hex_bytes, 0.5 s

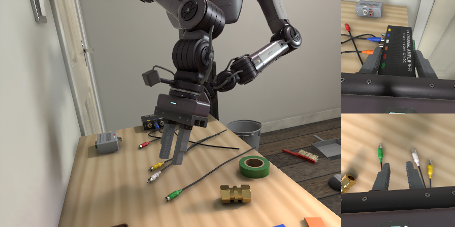R -27 255 488, -31 91 -27, -66 0 76, 30. L -28 281 841, -91 36 -22, -23 2 97, 60. Camera 317, -4 32 95, 99 11 0

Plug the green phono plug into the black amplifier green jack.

93463F89A9D980B400B908008008018008008008D3
